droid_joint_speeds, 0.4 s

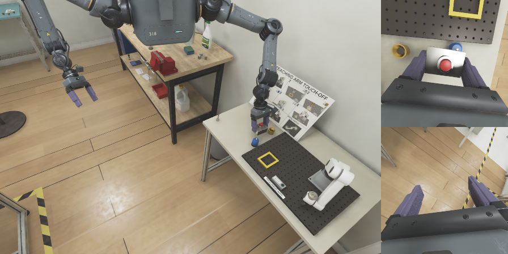R joints -9 129 -73 134 38 9 -142, 275 -445 1090, 61 34 -72, 76 -51 40, 94. L joints 54 68 -84 94 -43 -26 -63, 493 437 908, 36 7 -93, 20 -98 0, 70. Torso joints 555. Base. Camera 1140 -150 1752, -65 18 -74, 24 97 2

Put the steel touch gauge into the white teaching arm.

[0.00, 0.00, 0.00, 0.00, 0.00, 0.00, 0.00, 0.00, 0.18, -0.60, 0.10, -0.87, -0.20, 0.11, -0.04, 0.43, 0.000, 0.000, 0.000, 0.000]
